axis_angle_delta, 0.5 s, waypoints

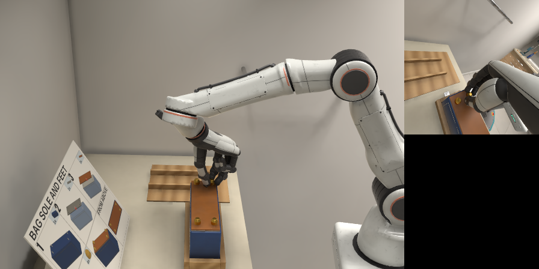R 558 -95 141, 1 -1 -100, -67 -74 0, 10, tips 20 50 176, 34 79 178, 8 81 178, -14 58 87, -30 57 79. Base. Camera 432 1058 862, 12 -89 -45, -99 -16 4

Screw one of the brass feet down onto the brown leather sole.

position: -0.3 0.1 0.2; rotation: -0.01 0.00 1.00 62.6; gripper: 1.1; thumb: 0.1 0.0 0.0; index: 0.0 0.0 0.0; middle: 0.0 0.0 0.0; ring: -0.1 0.0 0.6; little: 0.0 -0.2 0.6
base: -0.1 0.0 0.0
